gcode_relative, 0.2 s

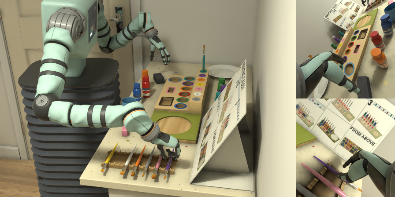R 409 -503 47, 4 23 -97, 99 -16 0, 10, tips 13 23 105, 13 55 105, 5 37 62. L 351 186 120, 0 0 -100, -77 63 0, 80, tips 12 7 104, 18 -85 105, 3 -85 105. Base. Camera 425 -1572 780, -7 90 -44, 100 6 -3

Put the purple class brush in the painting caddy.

T1 G91 G1 X-1.1 Y0.2 Z-14.9 A0.0 B0.0 C-0.2 S5.8
T1 M100 (thumb) -0.1 4.7 0.0
T1 M100 (index) 0.0 -2.5 0.0
T2 G91 G1 X0.0 Y0.0 Z0.0 A0.0 B0.0 C0.0 S79.2
